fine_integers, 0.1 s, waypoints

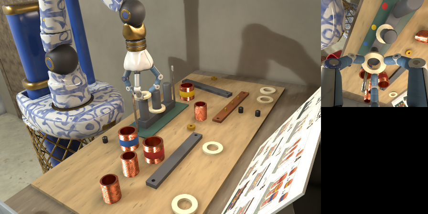R 370 95 136, 0 0 -100, 98 18 0, 48, tips 0 -33 138, 27 16 135, -27 15 135. Base. Camera 993 -407 498, -65 60 -46, 71 70 -9
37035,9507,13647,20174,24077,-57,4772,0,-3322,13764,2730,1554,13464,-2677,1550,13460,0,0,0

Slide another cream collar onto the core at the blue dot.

37044,9512,11639,20034,24126,-44,3249,0,-2552,13444,1730,974,12967,-1771,1062,13019,25,-11,-1
